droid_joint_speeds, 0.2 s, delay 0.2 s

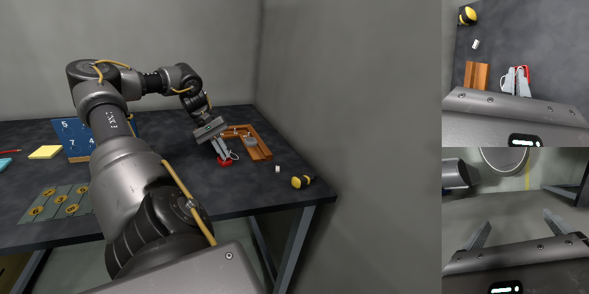R joints 152 -7 -103 79 -84 64 172, 385 34 287, 0 0 -100, 0 100 0, 110. L joints 47 115 -55 97 -61 49 161, 297 613 35, 34 -51 -79, -85 20 -49, 6. Torso joints 551. Camera 82 84 419, 30 80 -53, 94 -35 0

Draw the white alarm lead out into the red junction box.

[0.00, 0.00, 0.00, 0.00, 0.00, 0.00, 0.00, 0.00, -0.13, 0.06, 0.13, -0.11, -0.09, 0.13, -0.12, 0.88, 0.000]
